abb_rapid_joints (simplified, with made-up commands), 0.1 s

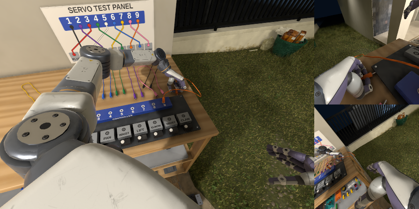R joints 14 67 -25 127 -91 40 -130, 425 -143 106, -21 82 -53, 98 15 -15, 96, tips 15 -12 123, 21 106 124, 4 106 125, -13 107 122, -28 104 102. L joints 76 52 -96 61 -40 62 131, 585 304 -4, -34 -32 -89, -68 73 -1, 3, tips 18 -33 106, 18 -59 108, 6 -43 74, -10 -40 66, -21 -39 59. Torso joints 620. Base. Head 40 50. Camera 108 49 527, 49 41 -77, 64 -77 0
T_ROB_R: MoveAbsJ [13.7,67.2,-24.9,127.4,-91.1,40.0,-129.7], v10, fine, tool0;
T_ROB_R: g_MoveTo 96.0;
T_ROB_R: Set_thumb [15.0,-12.1,123.1];
T_ROB_R: Set_index [21.1,105.7,124.2];
T_ROB_R: Set_middle [4.0,106.3,125.3];
T_ROB_R: Set_ring [-12.5,106.7,121.6];
T_ROB_R: Set_little [-28.1,104.4,102.2];
T_ROB_L: MoveAbsJ [76.3,52.0,-96.2,60.9,-40.4,62.4,131.0], v10, fine, tool0;
T_ROB_L: g_MoveTo 2.9;
T_ROB_L: Set_thumb [18.3,-33.2,106.3];
T_ROB_L: Set_index [18.2,-58.7,107.8];
T_ROB_L: Set_middle [6.5,-43.4,74.5];
T_ROB_L: Set_ring [-9.8,-40.4,65.6];
T_ROB_L: Set_little [-21.2,-38.8,59.4];
Set_torso [619.6];
Set_base [0.0,0.0,0.0];
Set_head [39.9,50.1];

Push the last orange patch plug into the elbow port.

T_ROB_R: MoveAbsJ [14.0,67.0,-25.0,127.4,-91.3,40.2,-129.6], v20, fine, tool0;
T_ROB_R: Set_thumb [14.9,-12.0,123.1];
T_ROB_L: MoveAbsJ [75.9,51.8,-96.3,60.5,-40.3,62.3,130.8], v20, fine, tool0;
T_ROB_L: g_MoveTo 0.6;
T_ROB_L: Set_thumb [17.8,-34.5,105.4];
T_ROB_L: Set_index [18.0,-56.0,107.7];
T_ROB_L: Set_middle [6.4,-43.5,73.8];
T_ROB_L: Set_ring [-9.9,-40.4,65.5];
T_ROB_L: Set_little [-20.9,-38.9,59.0];
Set_head [39.8,50.0];
